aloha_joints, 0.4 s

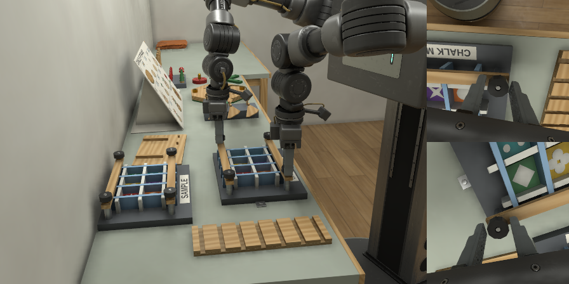R joints 111 18 -131 106 -52 11 -157, 510 -181 841, 0 0 -100, 49 87 0, 36. L joints 101 12 -109 112 -70 3 159, 450 88 843, 0 0 -100, 49 87 0, 35. Torso joints 660. Base. Camera 982 857 1304, -37 -85 -39, -91 41 -4
[1.757, 0.209, -1.908, 1.948, -1.229, 0.061, 2.773, 0.32, 1.944, 0.316, -2.292, 1.849, -0.906, 0.186, -2.738, 0.33, 0.660, 0.000, 0.000, 0.000]

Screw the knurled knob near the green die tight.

[1.756, 0.209, -1.903, 1.948, -1.234, 0.062, 2.904, 0.16, 1.949, 0.310, -2.305, 1.847, -0.892, 0.194, -2.866, 0.16, 0.660, 0.000, 0.000, 0.000]
